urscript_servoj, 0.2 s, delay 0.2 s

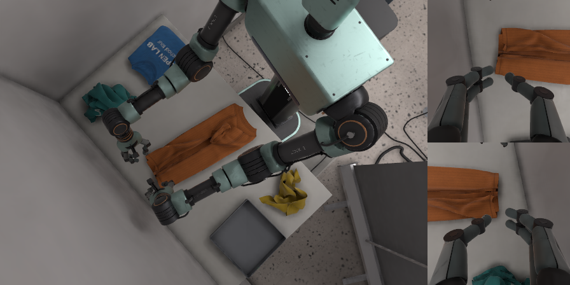R joints 36 -8 59 16 -86 4, 636 -83 155, 12 39 -91, 99 -2 12, 24, tips 0 -21 145, 12 19 146, -12 19 146. L joints 39 -9 54 14 -86 3, 638 64 154, 7 -36 -93, -100 1 -8, 19, tips 0 19 144, 12 -17 146, -12 -17 146. Torso joints 870. Base. Camera 438 133 1322, -6 -9 -99, -84 54 0
servoj([0.6237, -0.1389, 1.0255, 0.2737, -1.4935, 0.0653]) # right
rq_move(207) # right
set_thumb([0.000, -0.021, 0.145]) # right
set_index([0.012, 0.019, 0.146]) # right
set_middle([-0.012, 0.019, 0.146]) # right
servoj([0.6779, -0.1552, 0.9367, 0.2419, -1.4987, 0.0601]) # left
rq_move(216) # left
set_thumb([0.000, 0.019, 0.144]) # left
set_index([0.012, -0.017, 0.146]) # left
set_middle([-0.012, -0.017, 0.146]) # left
set_torso([0.870])
set_base([0.000, 0.000, 0.0000])

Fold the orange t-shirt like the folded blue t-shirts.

servoj([0.6300, -0.1475, 1.0168, 0.2722, -1.4791, 0.0866]) # right
rq_move(202) # right
set_thumb([0.000, -0.023, 0.146]) # right
set_index([0.012, 0.021, 0.147]) # right
set_middle([-0.012, 0.020, 0.146]) # right
servoj([0.7283, -0.1544, 0.8554, 0.2543, -1.4603, 0.0236]) # left
rq_move(202) # left
set_thumb([0.000, 0.023, 0.145]) # left
set_index([0.012, -0.021, 0.147]) # left
set_middle([-0.012, -0.021, 0.147]) # left
set_base([0.000, 0.000, 0.0005])
